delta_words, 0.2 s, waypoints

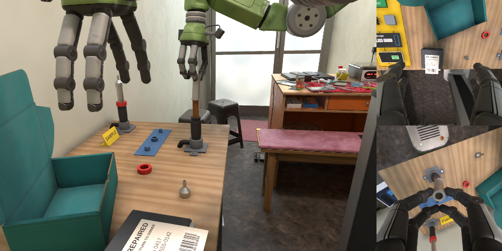R 8 139 781, -9 98 -16, -46 -18 -87, 17, tips 18 -17 146, 18 17 147, -18 7 143, -18 -6 143. L -106 71 349, 0 100 0, 23 0 97, 126, tips 18 74 147, 18 -74 147, -18 -74 147, -18 74 147. Base. Camera 374, -1 36 93, 100 3 0

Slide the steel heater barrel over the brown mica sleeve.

R left 1 down 1 near 3 tipaway 1 tipright 1 close 15t500510496i500484494m500497498r500503499 L right 0 B500500500
